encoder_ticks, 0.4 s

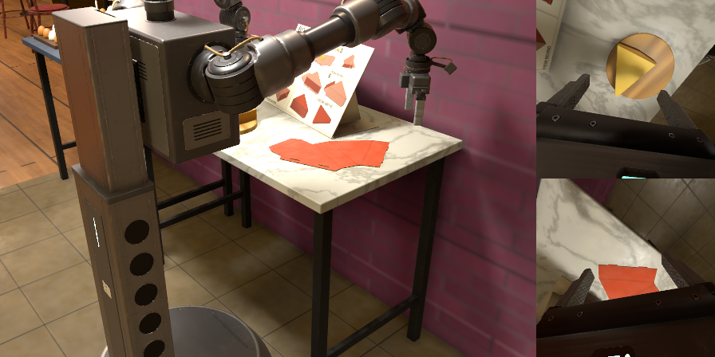R joints 108 9 -131 53 -69 37 -7, 675 -232 931, 0 0 -100, -63 -78 0, 110. L joints 121 42 -122 123 -70 13 -90, 449 297 936, 1 1 -100, -98 -22 -1, 110. Torso joints 667. Base. Camera -537 -1165 1497, 53 71 -46, 79 -61 -2
3276,2148,555,2645,1259,2469,1966,110,3425,2523,665,3451,1255,2197,1028,110,667,0,0,2048

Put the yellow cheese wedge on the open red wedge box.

3276,2149,555,2646,1260,2468,1966,110,3424,2535,658,3463,1260,2194,902,110,667,0,0,2048
